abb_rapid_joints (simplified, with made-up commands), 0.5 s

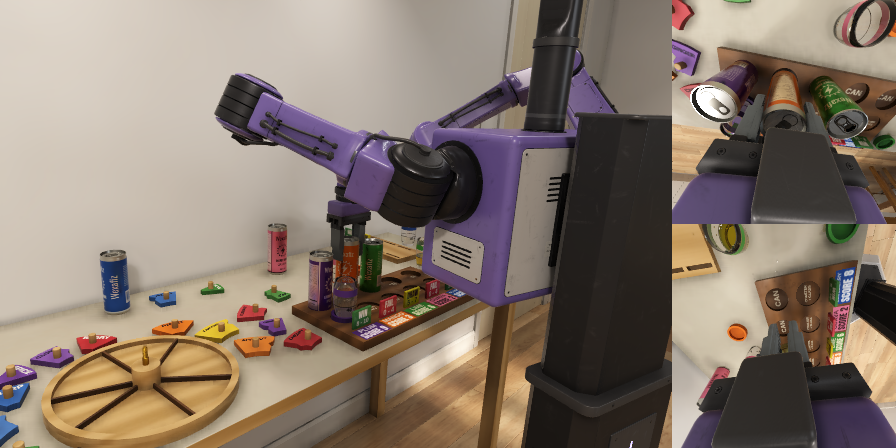R joints 138 20 37 105 -28 -67 143, 479 -119 172, 0 0 -100, -97 -25 0, 15. L joints 118 39 58 116 81 82 -121, 433 127 131, 0 0 -100, 25 -97 0, 53. Torso joints 679. Base. Camera -474 677 466, 84 -48 -25, -49 -87 4
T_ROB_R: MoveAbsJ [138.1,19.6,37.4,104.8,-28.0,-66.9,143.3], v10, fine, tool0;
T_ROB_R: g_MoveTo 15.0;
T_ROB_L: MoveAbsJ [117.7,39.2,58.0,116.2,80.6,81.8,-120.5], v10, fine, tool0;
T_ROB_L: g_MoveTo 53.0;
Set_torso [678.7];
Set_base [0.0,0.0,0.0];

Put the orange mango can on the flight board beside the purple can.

T_ROB_R: MoveAbsJ [138.2,19.6,37.4,104.9,-28.0,-66.9,143.3], v10, fine, tool0;
T_ROB_L: MoveAbsJ [115.7,38.6,57.0,116.4,78.6,79.2,-118.2], v40, fine, tool0;
T_ROB_L: g_MoveTo 46.9;
